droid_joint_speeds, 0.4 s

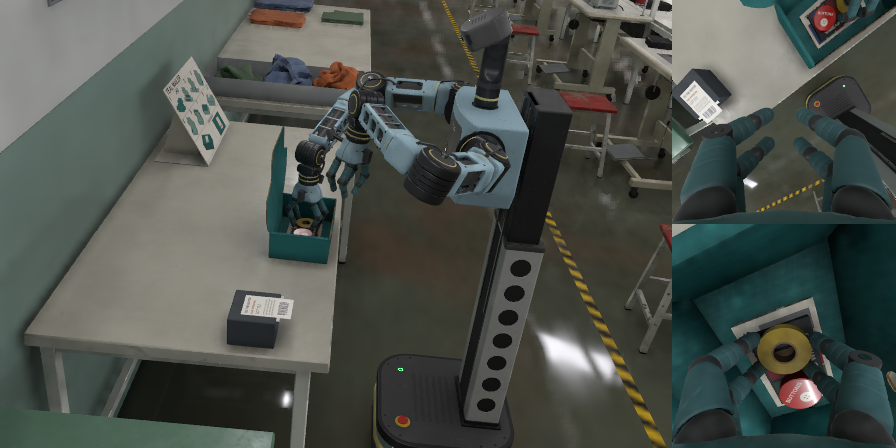R joints 90 17 -115 80 -86 65 83, 498 -59 821, 0 0 -100, -93 36 0, 48, tips 19 -32 130, 19 33 131, -19 29 131, -19 -28 131. L joints 115 60 -94 127 -77 93 -62, 392 193 1068, 14 -1 -99, -61 -79 -8, 22, tips 19 20 130, 19 -18 131, -19 -18 131, -19 19 131. Torso joints 691. Base. Camera 388 1719 1807, 1 -88 -48, -99 -6 8

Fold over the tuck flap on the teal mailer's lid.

[0.27, 0.14, 0.12, 0.29, 0.12, 0.22, 0.09, 0.49, 0.000, -0.009, 0.000, 0.000, 0.007, 0.000, 0.000, 0.014, 0.000, 0.000, -0.016, 0.000, 0.25, -0.24, 0.01, -0.17, 0.14, 0.03, 1.43, 0.90, 0.000, -0.011, 0.000, 0.000, 0.013, 0.000, 0.000, 0.014, 0.000, 0.000, -0.013, 0.000, 0.002, 0.000, 0.000, 0.000]
